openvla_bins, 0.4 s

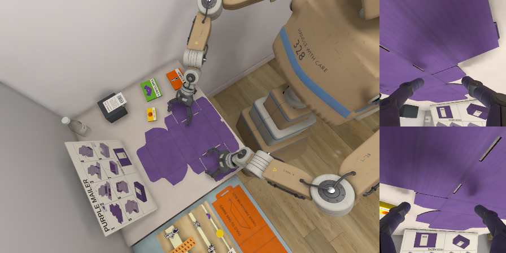R -57 -51 1015, -29 71 64, 75 58 -31, 104, tips 0 -61 146, 0 60 147. L 82 164 925, -54 20 82, -6 96 -28, 60, tips 0 39 146, 0 -38 146. Base. Camera 971, -7 -33 -94

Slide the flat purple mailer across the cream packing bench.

131 132 142 127 129 128 210 128 128 128 128 128 128 131 131 144 128 127 127 122 128 128 128 128 128 128 128 128 128
